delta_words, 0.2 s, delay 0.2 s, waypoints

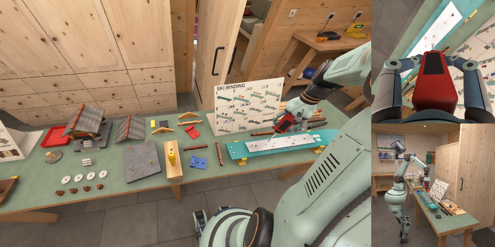R 451 470 364, -1 100 -1, -37 1 93, 36, tips 0 -29 145, 21 17 144, -18 13 145. Base. Head -9 52. Camera 678, 0 78 62, 100 0 0

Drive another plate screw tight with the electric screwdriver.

R right 2 up 7 near 1 ccw 3 close 15t502542472i452471452m532464464 B500500500
